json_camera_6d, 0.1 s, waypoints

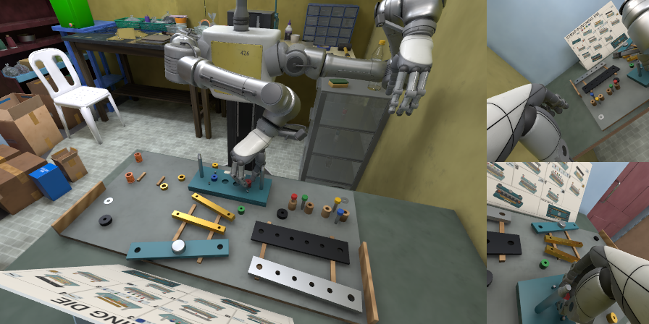R 13 52 666, -2 78 62, -87 29 -40, 11, tips 16 35 133, 25 64 135, 6 62 135, -11 47 60. L 386 -165 601, -2 78 63, 27 -60 75, 104, tips 9 10 133, 25 -112 135, 7 -113 135, -11 -113 131. Base. Camera 517, 2 -78 -63
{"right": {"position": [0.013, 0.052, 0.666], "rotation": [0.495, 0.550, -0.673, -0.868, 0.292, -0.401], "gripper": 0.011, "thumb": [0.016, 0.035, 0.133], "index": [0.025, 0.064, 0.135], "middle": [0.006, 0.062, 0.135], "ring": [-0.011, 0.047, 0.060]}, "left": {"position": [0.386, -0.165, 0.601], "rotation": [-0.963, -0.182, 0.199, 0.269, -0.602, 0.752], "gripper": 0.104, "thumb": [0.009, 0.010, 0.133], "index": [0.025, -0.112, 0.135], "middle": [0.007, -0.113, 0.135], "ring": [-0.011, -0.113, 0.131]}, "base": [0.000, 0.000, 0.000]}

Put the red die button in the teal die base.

{"right": {"position": [0.015, 0.054, 0.667], "rotation": [0.499, 0.550, -0.670, -0.867, 0.296, -0.402], "gripper": 0.000, "thumb": [0.017, 0.047, 0.130], "index": [0.024, 0.057, 0.133], "middle": [0.006, 0.056, 0.132], "ring": [-0.011, 0.046, 0.060]}, "left": {"position": [0.386, -0.164, 0.601], "rotation": [-0.963, -0.182, 0.199, 0.269, -0.601, 0.752], "gripper": 0.104, "thumb": [0.009, 0.010, 0.133], "index": [0.025, -0.112, 0.135], "middle": [0.007, -0.113, 0.135], "ring": [-0.011, -0.113, 0.131]}, "base": [0.000, 0.001, 0.000]}
